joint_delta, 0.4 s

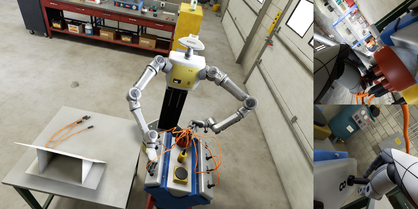R joints 66 36 -92 64 -3 -29 86, 870 -145 43, 48 -13 -87, 82 42 39, 12, tips 15 30 134, 16 71 136, 7 47 80, -11 43 71. L joints 56 66 -102 109 -114 -42 88, 513 116 104, 89 -45 -1, 45 89 -2, 2, tips 16 -37 134, 18 -61 135, 7 -48 68, -11 -47 60. Torso joints 770. Base. Camera 1501 -185 1200, -75 0 -66, -12 98 14

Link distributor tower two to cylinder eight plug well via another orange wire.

R501502499502502499499492t501505500i501493500m500500500r500500500 L500501500501500500499499t505466485i507535480m500500500r500500500 B500500500
